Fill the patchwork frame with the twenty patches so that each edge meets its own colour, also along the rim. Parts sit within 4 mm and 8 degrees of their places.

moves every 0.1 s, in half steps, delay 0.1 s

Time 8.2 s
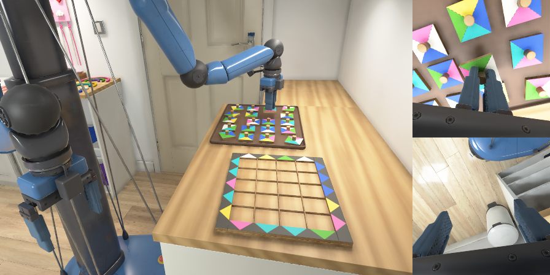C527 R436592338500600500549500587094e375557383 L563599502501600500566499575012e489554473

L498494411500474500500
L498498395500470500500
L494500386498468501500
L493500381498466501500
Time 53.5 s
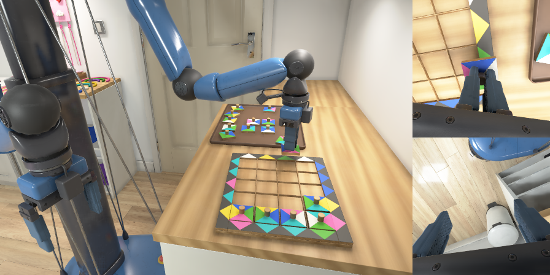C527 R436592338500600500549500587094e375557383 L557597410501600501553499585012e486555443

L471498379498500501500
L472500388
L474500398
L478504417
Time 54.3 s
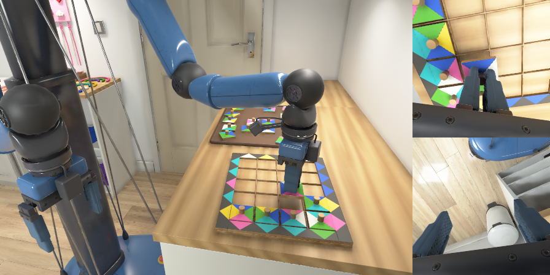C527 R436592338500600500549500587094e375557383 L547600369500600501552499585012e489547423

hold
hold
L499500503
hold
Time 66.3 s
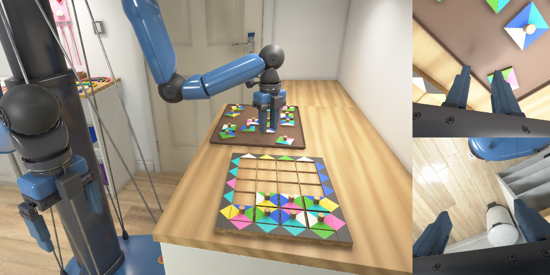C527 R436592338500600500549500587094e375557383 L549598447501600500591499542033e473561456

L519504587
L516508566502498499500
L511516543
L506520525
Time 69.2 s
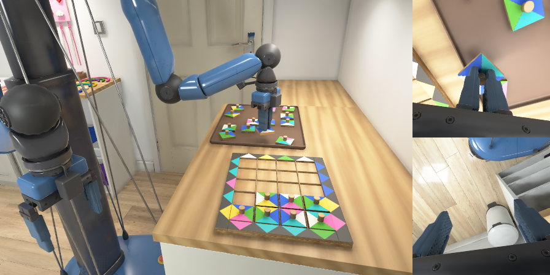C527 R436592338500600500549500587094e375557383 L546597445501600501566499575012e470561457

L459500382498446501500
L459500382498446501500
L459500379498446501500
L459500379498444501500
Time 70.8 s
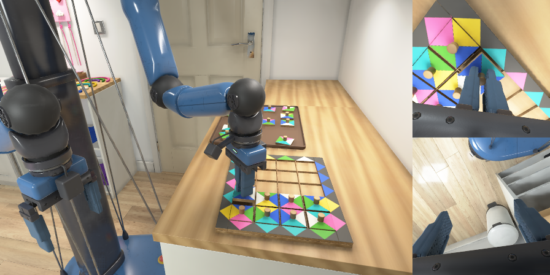C527 R436592338500600500549500587094e375557383 L520603373500600501459499591012e472557434

L500506500
L499512498
L497510499
L498504501
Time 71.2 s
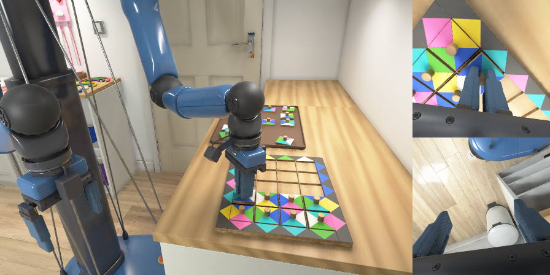C527 R436592338500600500549500587094e375557383 L520605373500600501459500591012e471557435

L498504501
L500508500
L500506500
L500502500500500500521
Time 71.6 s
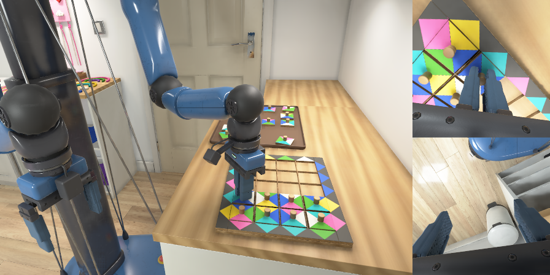C527 R436592338500600500549500587094e375557383 L520606373500600501459499591012e471558435

hold
hold
hold
hold
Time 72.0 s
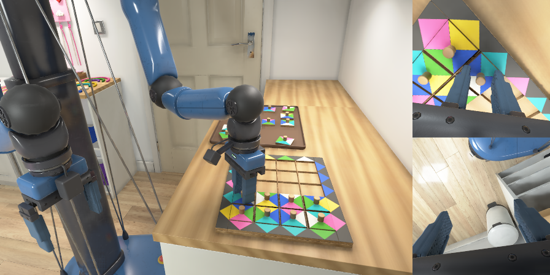C527 R436592338500600500549500587094e375557383 L520606373500600501459500591033e471558435

hold
L500498500
L500484500
L501468502
L500464512500498500500
L500470526500494500500
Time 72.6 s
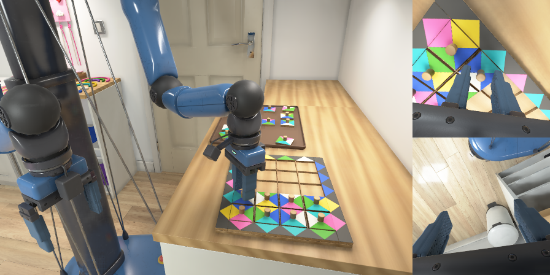C527 R436592338500600500549500587094e375557383 L520603373500600501459500591033e471557435

L501480547500490500500
L503488569500488500500
L503496591501484502500
L503500607501480502500
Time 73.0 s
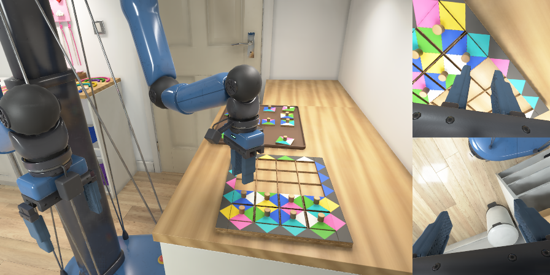C527 R436592338500600500549500587094e375557383 L520598383500600500453500588033e469559441

L503500617500478500500
L503500621502478499500
L504500623502478499500
L504500623502478499500
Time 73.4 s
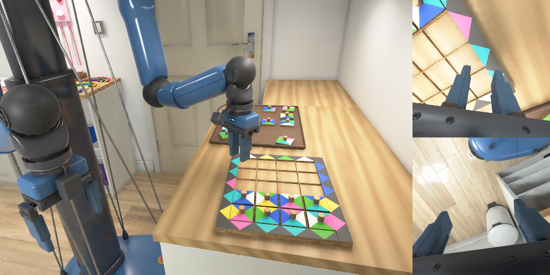C527 R436592338500600500549500587094e375557383 L521598405500600500441500581033e460562453

L504500623503476501500
L504500623501476502500
L504502623500478500500
L504502623502478499500
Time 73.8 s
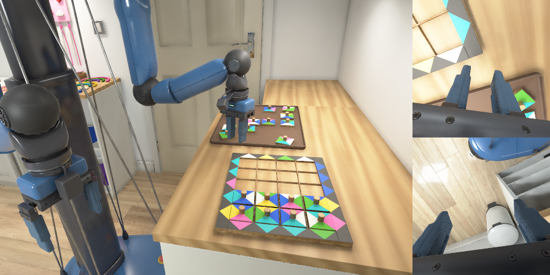C527 R436592338500600500549500587094e375557383 L522598435499600500426500567033e450563460

L507500623503476501500
L507500623503476501500
L505500624502478499500
L505500624502478499500
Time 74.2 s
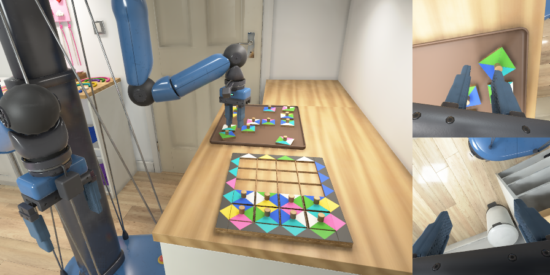C527 R436592338500600500549500587094e375557383 L523598463499600499415500553033e447563459

L505500624503478501500
L507500623503478501500
L505500617503478501500
L505500608503480501500
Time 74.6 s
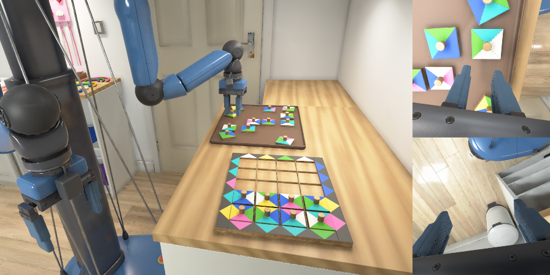C527 R436592338500600500549500587094e375557383 L524598490500600499407500538033e454563460

L506504588503484501500
L505508568503488501500
L503516546502492499500
L502520525502496499500
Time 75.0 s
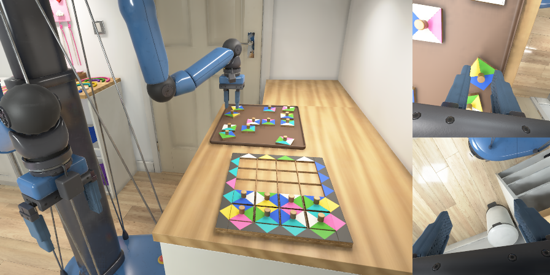C527 R436592338500600500549500587094e375557383 L525599509499600500403499526033e462562466

L502514511
L502504503
L500500500
hold
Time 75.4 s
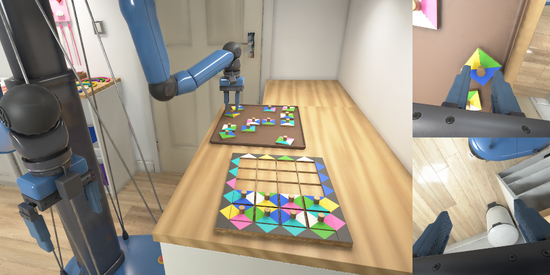C527 R436592338500600500549500587094e375557383 L525602513499600500403499524033e463562467

L500502500
L500514500
L499528498
L499526498500498500500
L499516498500498500474
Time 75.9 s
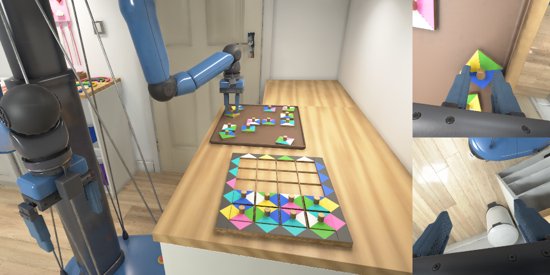C527 R436592338500600500549500587094e375557383 L525605513499600500403499524033e462562466

L500508500
hold
L500500500
hold
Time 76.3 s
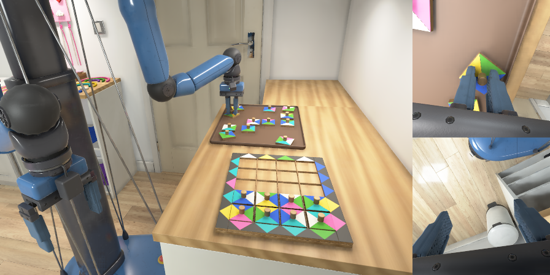C527 R436592338500600500549500587094e375557383 L525607513499600500403499523014e462562466

hold
L500496500
L500480500
L501462497500502500500
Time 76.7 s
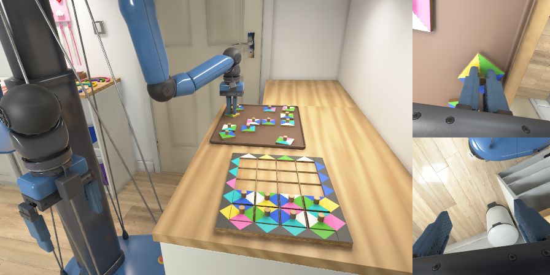C527 R436592338500600500549500587094e375557383 L525607513499600500403499523013e462562466

L502460489500508500500
L507464477500514500500
L513474456500524500500
L518486434500536500500
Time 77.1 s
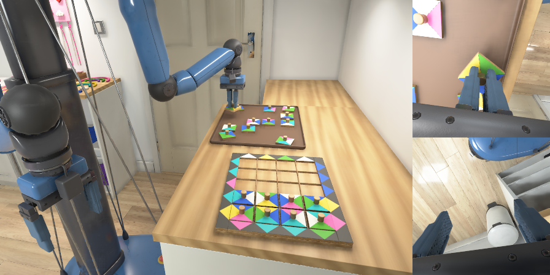C527 R436592338500600500549500587094e375557383 L526598509500600501405500531013e463562466

L524494414500548500500
L530498398498556501500
L531500388498562501500
L531500384497566499500
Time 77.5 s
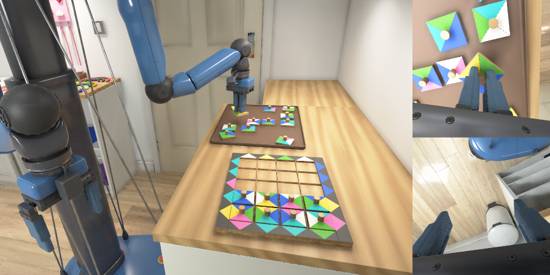C527 R436592338500600500549500587094e375557383 L532597489499600501424499565013e461562462

L532500383497566499500
L534500382499566498500
L534500382500566500500
L535500383498566501500
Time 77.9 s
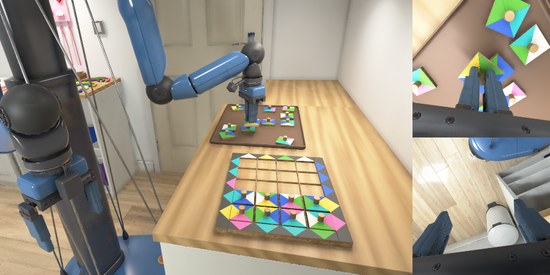C527 R436592338500600500549500587094e375557383 L539597462500600502466499594013e462562460

L535500383497566499500
L534500382497564499500
L534498382498566501500
L534498382498566501500
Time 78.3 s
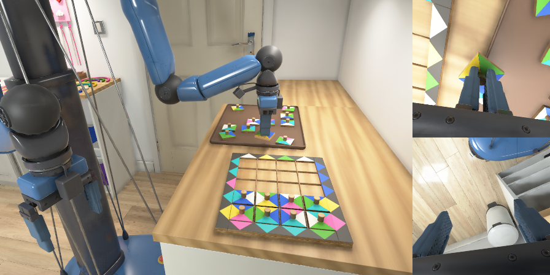C527 R436592338500600500549500587094e375557383 L546597436500600501516499599013e470561455

L536500380497566499500
L536500380497566499500
L537498382499566498500
L535498383499566498500
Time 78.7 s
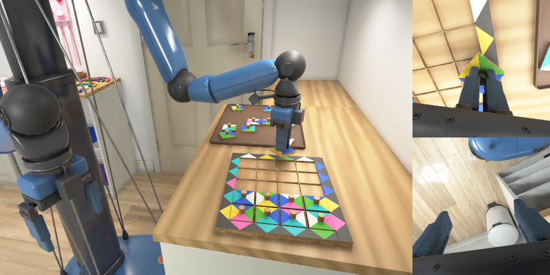C527 R436592338500600500549500587094e375557383 L553597410500600501562499578013e482557445

L532498390497562499500
L530500401497556499500
L526504417499546498500
L520510435500536500500
